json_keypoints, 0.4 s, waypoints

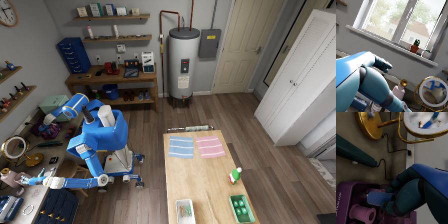R 650 -146 67, 39 -43 -81, 72 69 -2, 21, tips 15 27 124, 21 60 125, 4 65 125. L 365 420 226, 66 -71 -24, -75 -58 -32, 96, tips 15 12 123, 21 -106 124, 4 -106 125. Base. Camera -587 953 1280, -5 -71 -70, -100 9 -1
{"right": {"points": [602.8, -94.6, 165.0, 635.3, -159.8, 67.6, 664.6, -131.6, 66.9], "thumb": [15.3, 27.0, 124.4], "index": [21.2, 60.1, 124.8], "middle": [4.5, 65.2, 124.7]}, "left": {"points": [285.8, 505.5, 254.4, 321.3, 386.1, 207.0, 408.1, 453.5, 244.3], "thumb": [15.1, 11.9, 123.1], "index": [21.2, -105.6, 124.3], "middle": [4.1, -106.2, 125.3]}, "base": [0.0, 0.0, 0.000]}

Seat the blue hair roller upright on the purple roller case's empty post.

{"right": {"points": [602.1, -92.7, 160.1, 640.8, -152.8, 62.9, 659.0, -135.3, 62.6], "thumb": [15.5, 36.4, 122.3], "index": [20.9, 56.9, 123.9], "middle": [4.7, 60.1, 122.8]}, "left": {"points": [285.5, 505.6, 253.9, 321.1, 386.2, 206.6, 407.8, 453.5, 243.9]}, "base": [0.0, 0.1, 0.000]}
